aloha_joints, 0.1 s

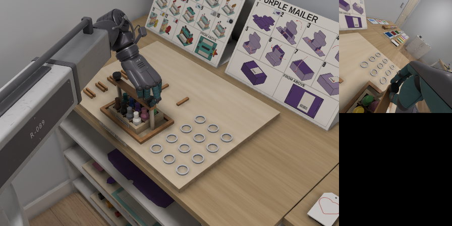R joints -48 85 156 -33 -102 116, 531 373 145, 2 1 -100, 34 -94 0, 18, tips 10 30 121, 24 62 123, 5 64 122, -8 29 69, -16 30 60. Torso joints 696. Base. Camera 232 -449 868, 30 68 -67, 91 -42 -3
[-0.832, 1.492, 0.156, -0.579, -1.776, 2.026, 0.20, 0.010, 0.030, 0.121, 0.024, 0.062, 0.123, 0.005, 0.064, 0.122, -0.008, 0.029, 0.069, -0.016, 0.030, 0.060, 0.696, 0.000, 0.000, 0.000]

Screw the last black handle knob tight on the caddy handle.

[-0.818, 1.494, 0.174, -0.530, -1.862, 2.154, 0.03, 0.020, 0.057, 0.110, 0.021, 0.048, 0.119, 0.006, 0.051, 0.117, -0.008, 0.028, 0.065, -0.016, 0.030, 0.059, 0.696, 0.000, 0.000, 0.000]
